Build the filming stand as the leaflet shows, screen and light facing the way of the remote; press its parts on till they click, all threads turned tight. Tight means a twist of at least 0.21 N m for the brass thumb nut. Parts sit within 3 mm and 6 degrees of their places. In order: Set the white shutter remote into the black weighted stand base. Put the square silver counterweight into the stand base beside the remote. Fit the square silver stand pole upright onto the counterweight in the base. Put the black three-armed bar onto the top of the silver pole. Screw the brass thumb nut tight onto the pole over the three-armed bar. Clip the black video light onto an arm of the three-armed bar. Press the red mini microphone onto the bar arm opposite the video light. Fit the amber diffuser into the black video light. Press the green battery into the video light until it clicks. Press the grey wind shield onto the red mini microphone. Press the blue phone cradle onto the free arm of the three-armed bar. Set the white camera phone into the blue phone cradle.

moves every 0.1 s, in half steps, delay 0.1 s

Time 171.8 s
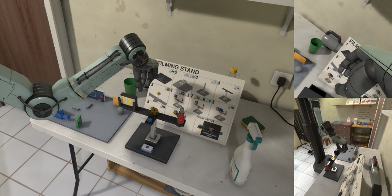C538 R496651469500600499543501590030t519531648i531581650m508581650r487548580e414630411

R425532570503500500500
R425532570
R425534570
R427538568500500500500
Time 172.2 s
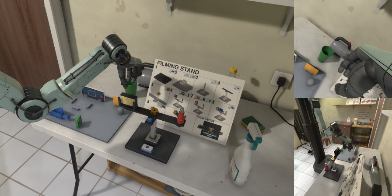C538 R479658485500600500543500590030t519531648i531581650m508581650r487548580e402636416

R435552560
R449570548501500499500
R468576530
R484568513
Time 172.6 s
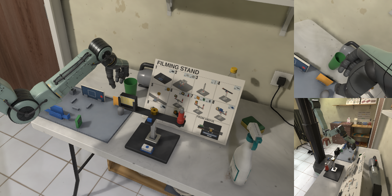C538 R466671497500600500543500590030t519531648i531581650m508581650r487548580e393640417

R497544503
R499518499
hold
R500500500
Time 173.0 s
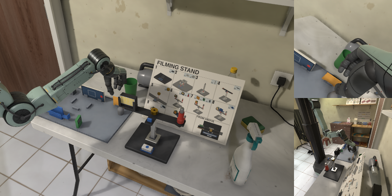C538 R465679498500600500543500590030t519531648i531581650m508581650r487548580e391641416

Rm500499499
R507514510t500503500i500496500m500495500
R516534527t500504500
R517550534499500501500i500496500m500497500
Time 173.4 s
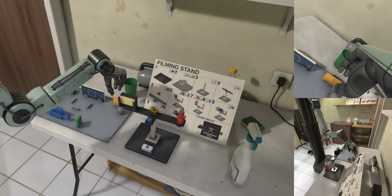C538 R466681499500600500543499590027t519533648i531579650m508578650r487548580e393640417

R514562528t500503499m500498499
R509558517t501510498i499495499m500495498r500501497
R503546506t500498500i499500500m501500500r500501500
R500528500t500503500i500498500m500498500r500500499
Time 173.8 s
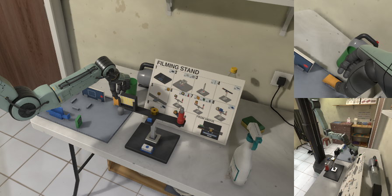C538 R469694505499600499543501590015t520540647i530574649m508574649r487549578e395638420

R499512499t499496501i501502500m500503501r500499502
Ri501501500
Rt500498501r500500501
hold
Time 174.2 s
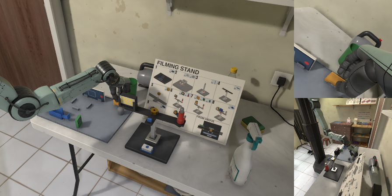C538 R469696505500600500543500590020t519537648i531576650m508576650r487548580e395638420

R500500500500498500500t500503500i500497500m500496500
Rt500505500i500496500m500495500
Rt500505500m500495500
Rt500504500i500496500m500495500
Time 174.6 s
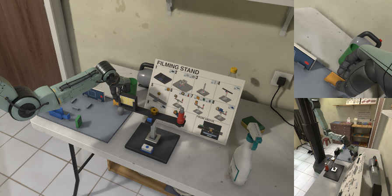C538 R469696505500600500542500591012t520540649i531572650m508572650r487548580e395638420

Rt500504500i500496500m500495500
Rt500504500i500496500m500495500
Rt500504500i500496500m500495500
Rt500504500i500496500m500495500
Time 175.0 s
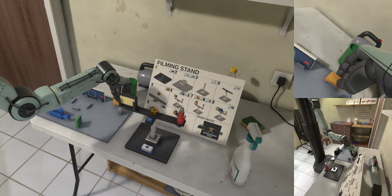C538 R469696505500600500542500591003t520545649i531568650m508566650r487548580e395638420

Rt500504500i500496500m500496500
Rt500499500i500495500m500500499
Rt500506498i499499499m500497498r500500499
Rt501513495i498496498m499494497r500500497
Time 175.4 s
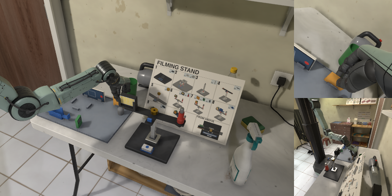C538 R469696505500600500542500591001t520544649i531564650m508565650r487548580e395638420

Rt502521493i498494497m499491496r500500496
Rt502519493
R500494500i499492497m499491496r500500497
R500488500i498492497r500500497
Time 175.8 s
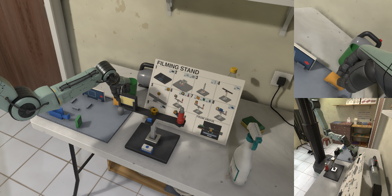C538 R469696505500600500542500591000t520547648i531565650m508564650r487548575e395638420

R500472500r500500497
R500452500r500501497
R501428499r500501497
R501408496
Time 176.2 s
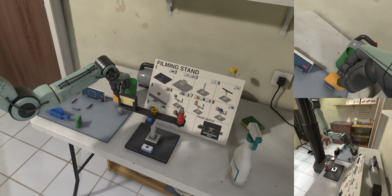C538 R469686504500600500542500591000t520547648i530565650m508564650r487549572e395638420

R504396484r500501497
R508396472
R513404456
R518412439r500501498
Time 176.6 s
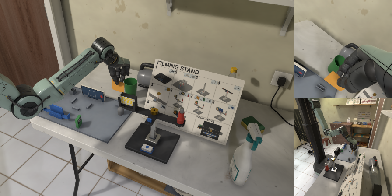C538 R471663498501600500543499591000t520547648i530565650m508564650r487550569e398637420

R522422426
R525432418499498501500
R525438412
R525440409499498501500
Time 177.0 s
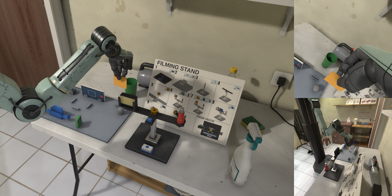C538 R476647481501600501542499591000t520547648i530565650m508564650r487551567e404635414

R525440409
R527440411
R527446411499498501500
R527456411
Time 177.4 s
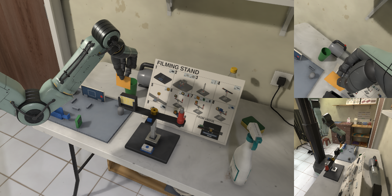C538 R481634461501600501541499591000t520547648i530565650m508564650r487551567e412633407

R521486431
R511526460
R504538484
hold
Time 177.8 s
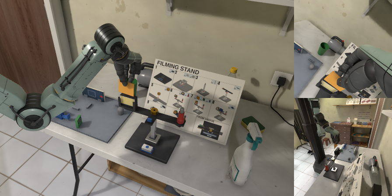C538 R484636451500600501541499591000t520547648i530565650m508564650r487551567e412633402

R500502500
hold
hold
R500506497504496499500t501517494r500501500
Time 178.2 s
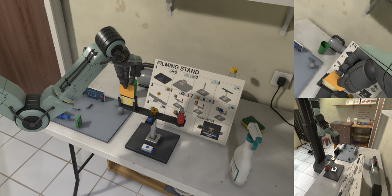C538 R484637451500600500541500591000t520547648i530565650m508564650r487551567e412633402

R499514496513490496500
R497520494513492496500
R499522496
R500526500
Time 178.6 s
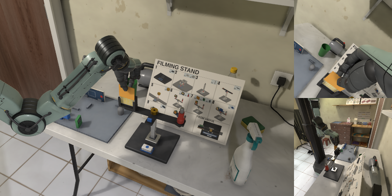C538 R484641450502600507536492593000t519547648i530565650m508564650r487552567e409636399

R500528500
R500526500
R500524500
R500524500
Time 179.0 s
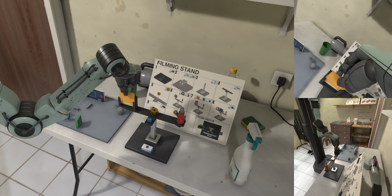C538 R484647450502600507536493593000t519547648i530565650m508564650r487552567e406638399

R500522500
R500516500
hold
R500502500500498500500
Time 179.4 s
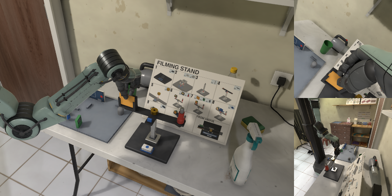C538 R484650450502600507536493593000t519547648i530565650m508564650r487552567e405639398

R500500500
Rt500517494
Rt500508497i499496498m500496498
R500502500t500499500i500501500m500500501
Rm500501500
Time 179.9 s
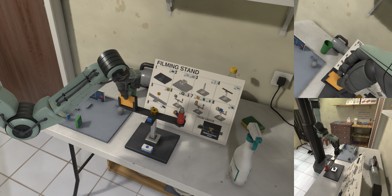C538 R484650450502600507535492593000t519546649i530565650m508564650r487552567e405639398

Ri500501500
R500500500t500500499i500501500m500502500
R500496500t500499500i500502500m500502500
R500492500t500495500i500505500m500507500r500499501
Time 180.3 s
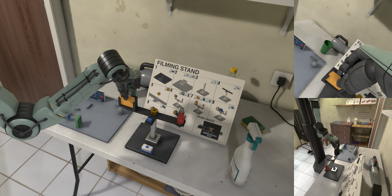C538 R484650450502600507535493593003t519545648i530567650m508566650r487552567e405639398

R500486500t500491500i500508500m500510500r500498506
R496468501t500491500i500509500m500511500r500496508
R489444503r500497508
R476446507500508500500r500499506
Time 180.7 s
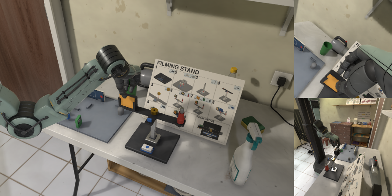C538 R483643450502600507535492593022t519536648i530576650m508577650r487548575e408637399

R463470511499518501500r500500504
R456496513499526501500r500500503
R459510513499532501500r500500502
R456520513499534501500
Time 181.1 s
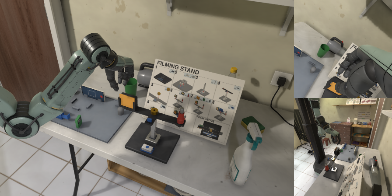C538 R475640453503600506552493585024t519535648i530577650m508578650r487548579e400641401

R446528514500534503500
R441532517500534503500
R441532517499536501500
R441532517497536503500
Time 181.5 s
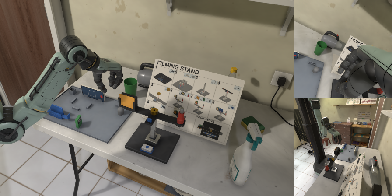C538 R462646456503600505574494567024t519535648i530577650m508578650r487548580e384648401

R441534517499534501500
R441534517499534501500
R442532516499536501500
R441532517499536501500
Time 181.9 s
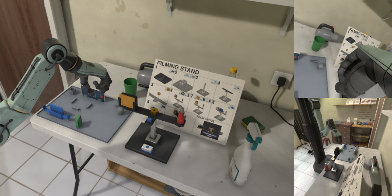C538 R449654460503600503590496544024t519535648i530577650m508578650r487548580e370651398

R441534517497534503500
R441534517497534503500
R441532517500536503500
R442532516500536503500
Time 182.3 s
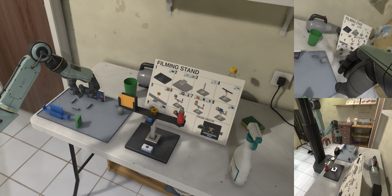C538 R436661464502600502598497518024t519535648i530577650m508578650r487548580e362652396

R442534516499534504500
R446532517499534504500
R451528516497536503500
R459532513497530503500
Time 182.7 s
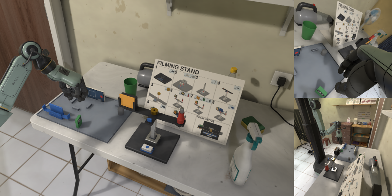C538 R424668467501600500599499490024t519535648i530577650m508578650r487548580e360652398

R463538511500522503500
R472546509500514503500
R483552503
R493540501
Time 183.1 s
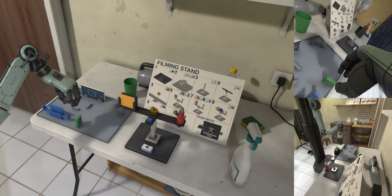C538 R417678469500600500598500479024t519535648i530577650m508578650r487548580e358653397

R499518501
hold
hold
R503502500
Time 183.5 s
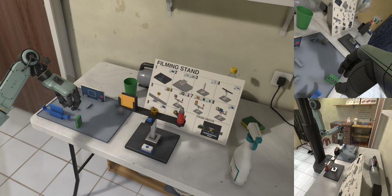C538 R417680469500600500598500479024t519535648i530577650m508578650r487548580e358653396

R517520497
R533542493500502500500
R533556493
R524562496
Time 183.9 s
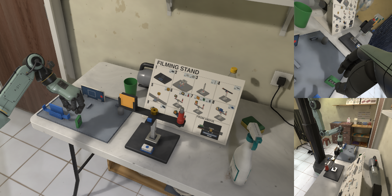C538 R422689468499600500598500478024t519535648i530577650m508578650r487548580e358653395

R511554497501500499500
R501540499
R499520499
R500506500
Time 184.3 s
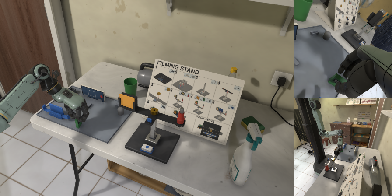C538 R424698468500600500598500478024t519535648i530577650m508578650r487548580e357653393

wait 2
Rt500501500i501499500m500498500
Rt500505500i501496500m500495500
hold
Rt500504500i500496500m500495500
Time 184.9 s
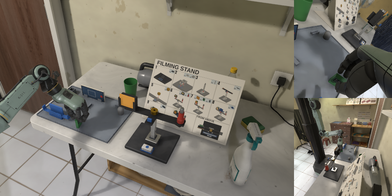C538 R424698468500600500598500478019t519537649i531575650m508575650r487548580e357653393

Rt500504500i500496500m500495500
Rt500504500i500496500m500495500
Rt500504500i500495500m500495500
Rt500499500i500495500m501500500
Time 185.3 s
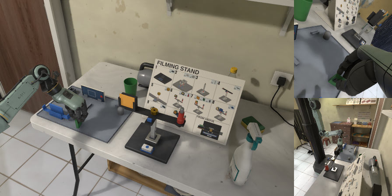C538 R424698468500600500598500478010t520541649i531570650m508570650r487548580e357653393

Rt500501499i499500500m500499499
Rt501509498i499498499m500496498r500500499
Rt502517495i498496498m499492497r500500496
Rt502520494i498492497m499491496
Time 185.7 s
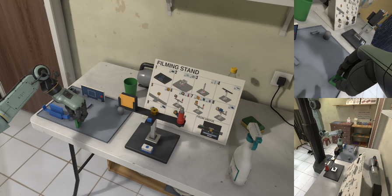C538 R424698468500600500598500478008t520542649i531569650m508569650r487548579e357653393

R500498500i498491497m499491496r500500496
R500492500i499490497m500490496r500500497
R500484500t501518494r500500497
R500464500r500500497
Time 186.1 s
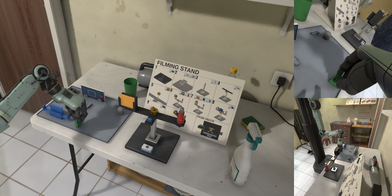C538 R424697468500600500598500478006t520543649i530569650m508568650r487548574e357653393

R500442500r500501497
R503420500
R510404499r500501497
R523396497
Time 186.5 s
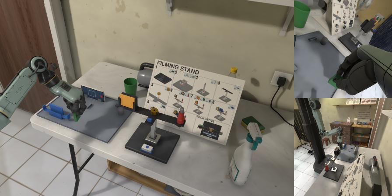C538 R424682468500600501598500478006t520543649i531569650m509568650r487549571e359653397

R535402496500498500500
R538424496500486500500r500501498
R535448496497472500500
R535460493497466500500
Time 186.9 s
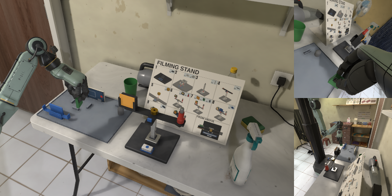C538 R432663467500600501599500486006t520543649i531569650m509568650r487550568e365651403

R540462494500464500500r500501500
R547460493501462499500
R555460493501462499500
R559458491500464500500
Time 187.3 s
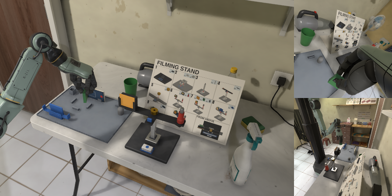C538 R441654465500600500599500515006t520543649i531569650m509568650r487551568e370650405

R561458490500464500500
R561458490501462499500
R561458490501462499500
R561456490501464499500
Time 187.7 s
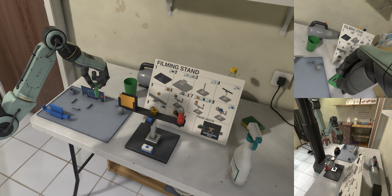C538 R455645463500600500590500543006t520543649i531569650m509568650r487551568e383647408

R562458491500464500500
R562458491500464500500
R561458490501464499500
R558460490501462499500
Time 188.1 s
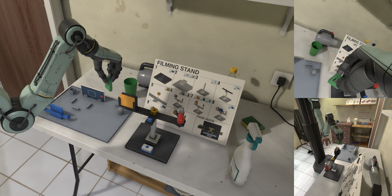C538 R469636461500600500575500567006t520543649i531569650m509568650r487551568e400640409

R554462491500462500500
R545472494500464500500
R537486494501466501500
R540508494501474501500
